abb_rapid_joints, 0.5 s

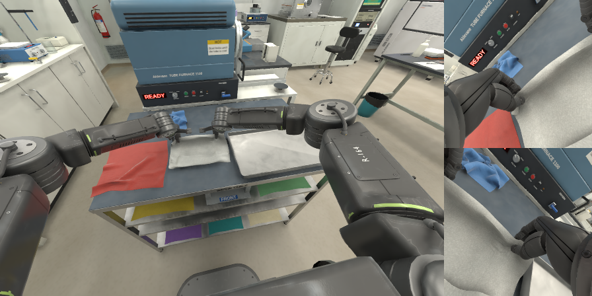R joints 91 25 -108 81 53 -55 74, 654 -88 37, 6 0 -100, 100 0 6, 0, tips 13 36 103, 18 47 105, 3 46 104, -10 43 102, -23 44 92. L joints 89 25 -104 79 53 -56 71, 660 87 37, 6 0 -100, -100 1 -6, 0, tips 13 -36 103, 17 -48 105, 3 -47 105, -11 -44 102, -23 -45 92. Torso joints 613. Base. Camera 134 -15 504, 68 -13 -72, -19 -98 0
T_ROB_R: MoveAbsJ [91.3,25.0,-107.7,81.0,53.2,-54.8,73.8], vmax, fine, tool0;
T_ROB_R: g_MoveTo 0.0;
T_ROB_R: Set_thumb [12.8,35.9,103.2];
T_ROB_R: Set_index [17.6,46.8,104.8];
T_ROB_R: Set_middle [3.2,45.7,104.0];
T_ROB_R: Set_ring [-10.5,42.7,102.2];
T_ROB_R: Set_little [-23.0,44.4,91.9];
T_ROB_L: MoveAbsJ [89.0,24.5,-104.1,78.9,52.6,-55.8,70.6], vmax, fine, tool0;
T_ROB_L: g_MoveTo 0.0;
T_ROB_L: Set_thumb [13.0,-36.4,103.0];
T_ROB_L: Set_index [17.1,-48.4,104.6];
T_ROB_L: Set_middle [3.0,-47.3,104.8];
T_ROB_L: Set_ring [-10.6,-43.6,102.4];
T_ROB_L: Set_little [-23.2,-45.1,92.1];
Set_torso [613.5];
Set_base [0.0,0.0,0.0];

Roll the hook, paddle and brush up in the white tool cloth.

T_ROB_R: MoveAbsJ [92.0,25.6,-107.4,82.5,52.9,-55.7,74.3], vmax, fine, tool0;
T_ROB_R: Set_thumb [13.7,43.3,100.3];
T_ROB_R: Set_index [17.2,41.5,102.8];
T_ROB_R: Set_middle [3.3,44.4,103.4];
T_ROB_R: Set_ring [-10.4,43.2,102.1];
T_ROB_R: Set_little [-22.9,44.3,91.8];
T_ROB_L: MoveAbsJ [89.6,25.4,-103.9,80.7,52.1,-56.7,71.2], vmax, fine, tool0;
T_ROB_L: Set_thumb [14.1,-42.8,100.7];
T_ROB_L: Set_index [16.9,-43.0,102.7];
T_ROB_L: Set_middle [3.2,-45.0,103.8];
T_ROB_L: Set_ring [-10.6,-43.5,102.4];
T_ROB_L: Set_little [-23.3,-45.1,92.1];
Set_base [0.0,-0.2,0.0];
